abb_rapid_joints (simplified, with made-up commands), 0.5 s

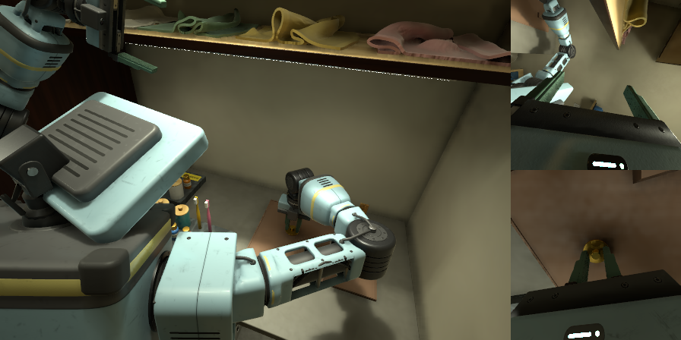R joints 108 76 -90 100 87 -82 45, 461 -472 33, 1 0 -100, -36 -93 0, 26. L joints 143 2 -44 66 -55 72 -102, 355 -129 647, -22 -92 -32, -4 -31 95, 110. Torso joints 415. Base. Camera -203 -317 734, 82 -2 -57, 0 -100 3
T_ROB_R: MoveAbsJ [107.9,76.2,-90.0,99.9,86.6,-82.2,45.2], v10, fine, tool0;
T_ROB_R: g_MoveTo 26.0;
T_ROB_L: MoveAbsJ [143.2,2.3,-44.4,66.2,-54.7,71.8,-101.9], v10, fine, tool0;
T_ROB_L: g_MoveTo 110.0;
Set_torso [414.7];
Set_base [0.0,0.0,0.0];

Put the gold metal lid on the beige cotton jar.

T_ROB_R: MoveAbsJ [107.9,76.2,-90.0,99.9,86.6,-82.1,45.2], v10, fine, tool0;
T_ROB_R: g_MoveTo 8.0;
Set_base [-0.1,0.2,0.0];
